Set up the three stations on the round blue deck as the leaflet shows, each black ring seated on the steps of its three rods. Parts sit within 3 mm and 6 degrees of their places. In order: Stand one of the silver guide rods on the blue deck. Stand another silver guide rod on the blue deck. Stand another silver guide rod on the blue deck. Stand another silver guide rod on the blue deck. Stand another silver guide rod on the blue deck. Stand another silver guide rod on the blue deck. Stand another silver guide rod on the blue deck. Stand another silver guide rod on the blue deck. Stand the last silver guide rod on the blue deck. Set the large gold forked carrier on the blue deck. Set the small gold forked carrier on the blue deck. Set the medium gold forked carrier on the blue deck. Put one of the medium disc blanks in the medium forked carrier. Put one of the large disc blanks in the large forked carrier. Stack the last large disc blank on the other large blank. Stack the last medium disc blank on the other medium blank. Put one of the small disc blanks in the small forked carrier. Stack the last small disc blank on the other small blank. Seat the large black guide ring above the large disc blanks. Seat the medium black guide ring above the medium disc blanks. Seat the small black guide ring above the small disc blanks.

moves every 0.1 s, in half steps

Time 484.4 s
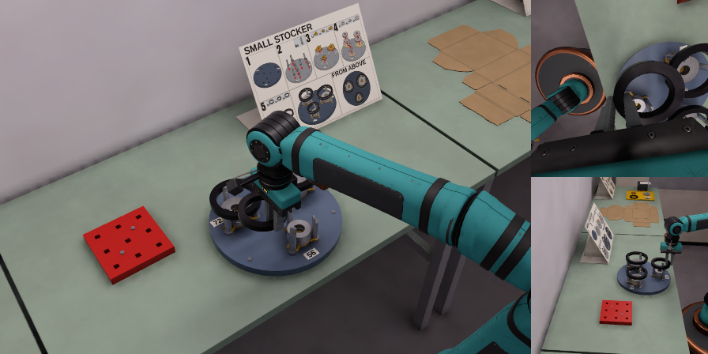C544 R502730458499600499442500582016

R626524563
R589552543
R551566525
R526562511
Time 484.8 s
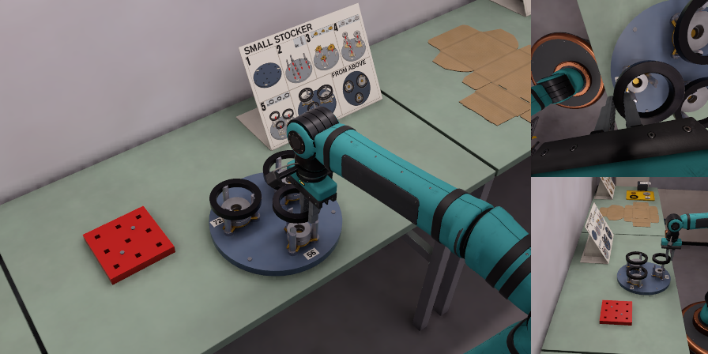C544 R518736466500600499442500582016

R510546504
R504528499
R501514499
hold
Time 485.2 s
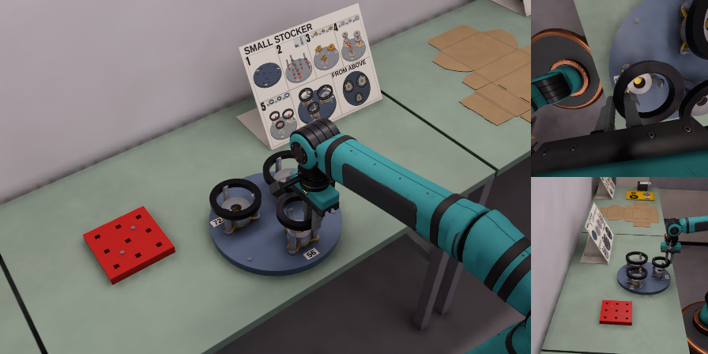C544 R519742467500600500442500582016

hold
hold
hold
R500512497
R500524497
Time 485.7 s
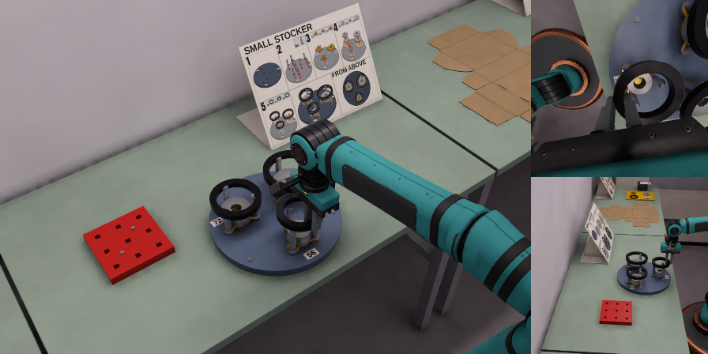C544 R519743467500600500442500582016

R500532497
R500532497
R500526497
R501518499
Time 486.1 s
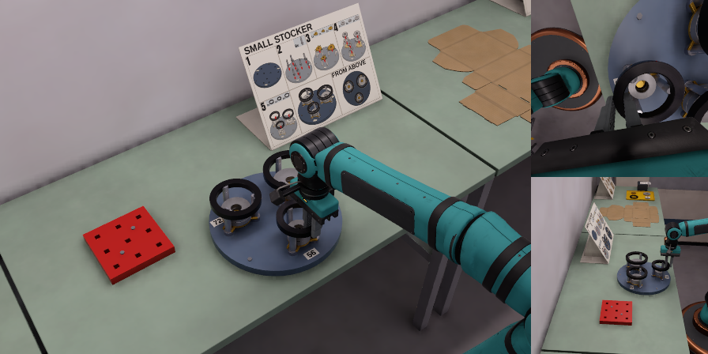C544 R519748466500600500442500582016

R500508500
hold
hold
R501498499
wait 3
R500498497500500500515
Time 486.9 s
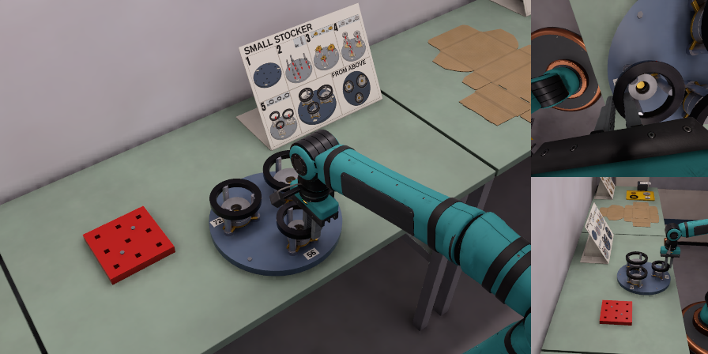C544 R519749467500600500442500582016

R500498497500500500507
hold
R500480500
R499456499
